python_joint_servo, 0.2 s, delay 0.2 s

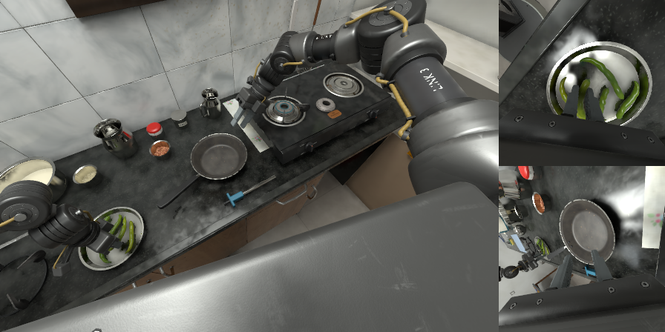R joints 94 25 -123 71 -32 42 -40, 608 -131 166, -14 61 -78, 18 -76 -62, 36. L joints 71 57 -105 122 -68 -25 110, 353 350 33, 0 0 -100, 67 74 0, 14. Torso joints 820. Base. Head -17 58. Camera 116 -19 681, 51 -16 -85, -29 -96 0
right.servo_j([1.645, 0.431, -2.139, 1.248, -0.562, 0.733, -0.693])
right.gripper.move(0.036)
left.servo_j([1.241, 0.991, -1.831, 2.138, -1.192, -0.437, 1.917])
left.gripper.move(0.014)
torso.move(0.820)
base.move(0.000, 0.000, 0.000)
head.move(-0.297, 1.013)

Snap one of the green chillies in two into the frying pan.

right.servo_j([1.539, 0.426, -2.057, 1.178, -0.473, 0.811, -0.688])
left.servo_j([1.466, 0.977, -1.850, 2.271, -1.251, -0.288, 1.970])
left.gripper.move(0.011)
